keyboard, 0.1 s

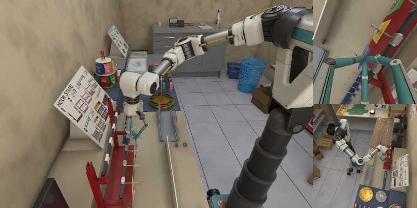R -103 617 651, -1 100 0, -100 -1 -5, 0, tips 0 -8 199, 5 3 199, -4 3 199. Base. Camera 760, 0 55 83, 100 0 0

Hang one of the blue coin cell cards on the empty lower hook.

> r1 s1 z3
